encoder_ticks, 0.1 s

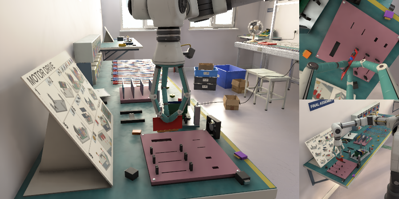R joints 75 40 -79 87 -101 87 144, 558 -134 108, 1 5 -100, 14 99 5, 1, tips 0 -9 198, 5 4 197, -3 4 199. Torso joints 422. Base. Camera 762 423 361, -25 -91 -32, -96 27 -1
2897,2499,1144,3033,897,3039,3684,1,0,-9,198,5,4,197,-3,4,199,422,0,0,2048

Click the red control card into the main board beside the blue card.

2900,2553,1151,3077,910,3051,3684,45,0,20,184,-25,-17,179,30,-21,176,422,0,0,2048
